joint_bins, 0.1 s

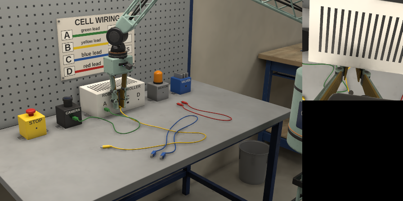R joints 55 62 78 0 41 34, 560 -764 61, 0 1 -100, -100 0 0, 28. Torso joints 280. Base. Camera 1589 652 711, -62 -71 -34, -75 66 0

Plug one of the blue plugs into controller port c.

128 126 129 128 129 128 41 128 128 128 128
